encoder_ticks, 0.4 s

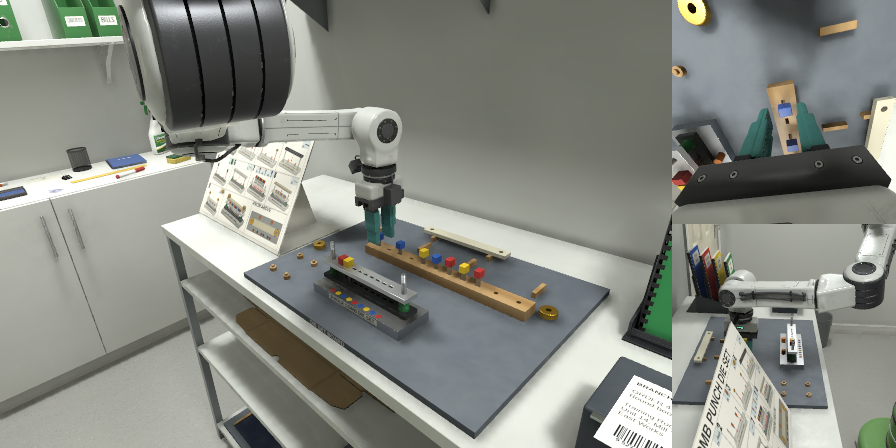R joints -77 74 97 90 -74 -83 76, 753 229 62, 0 0 -100, 100 -1 0, 34. Torso joints 484. Base. Camera 169 -333 443, 58 71 -40, 75 -66 -7
1170,2887,3154,3067,1209,1104,2914,34,484,0,0,2048

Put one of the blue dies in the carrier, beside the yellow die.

1170,2884,3155,3065,1212,1106,2915,0,485,0,0,2048
